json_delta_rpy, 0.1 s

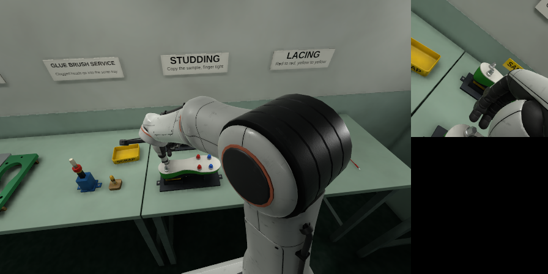R 597 180 156, -1 -1 -100, 99 -13 -1, 22, tips 21 45 177, 33 88 178, 9 88 178, -14 57 94, -31 56 84. Base. Camera 23 138 761, 73 -17 -67, -22 -97 0

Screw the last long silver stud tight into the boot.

{"arm": {"position": {"x": 0.5, "y": 0.1, "z": 0.1}, "rotation": {"roll": 0.2, "pitch": -0.2, "yaw": 4.5}}}
